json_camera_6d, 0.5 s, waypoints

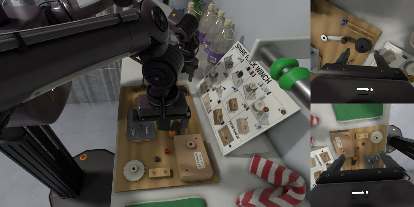R 16 75 472, 0 69 72, -100 6 -6, 110. L 138 -110 848, 0 69 73, 91 -31 29, 74. Base. Camera 626, 0 -69 -72
{"right": {"position": [0.016, 0.075, 0.472], "rotation": [0.080, 0.721, -0.689, -0.997, 0.057, -0.055], "gripper": 0.110}, "left": {"position": [0.138, -0.110, 0.848], "rotation": [-0.422, -0.659, 0.622, 0.906, -0.305, 0.292], "gripper": 0.074}, "base": [0.000, 0.000, 0.000]}

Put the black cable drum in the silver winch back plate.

{"right": {"position": [0.016, 0.075, 0.473], "rotation": [0.079, 0.721, -0.688, -0.997, 0.056, -0.056], "gripper": 0.110}, "left": {"position": [0.137, -0.067, 0.893], "rotation": [-0.424, -0.652, 0.629, 0.906, -0.306, 0.293], "gripper": 0.074}, "base": [0.000, 0.000, 0.000]}
